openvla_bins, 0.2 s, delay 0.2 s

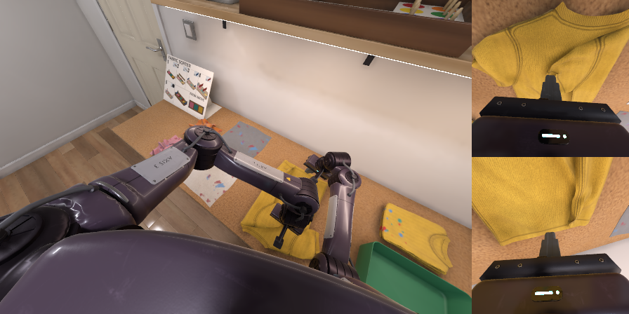R 350 66 760, -4 25 97, -78 -61 12, 0. L 188 257 627, 11 46 88, -79 -50 36, 0. Base. Camera 712, 0 -59 -81

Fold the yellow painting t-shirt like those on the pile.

129 128 127 128 128 128 1 128 128 128 128 128 128 0 128 128 128
